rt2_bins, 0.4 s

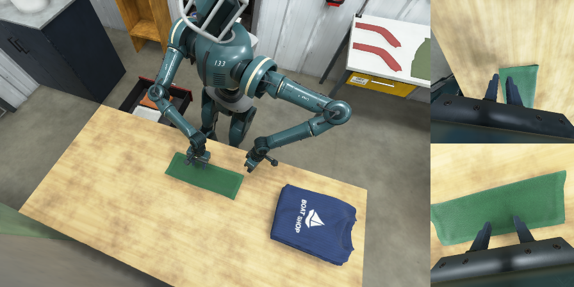R 408 154 895, 18 7 -98, 33 -94 0, 48. L 258 378 921, 17 0 -99, 99 0 17, 17. Base. Camera 652 517 1936, -34 -32 -88, -65 76 -3

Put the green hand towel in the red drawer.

0 132 144 103 128 128 128 143 128 128 128 128 128 128 216 128 128 128
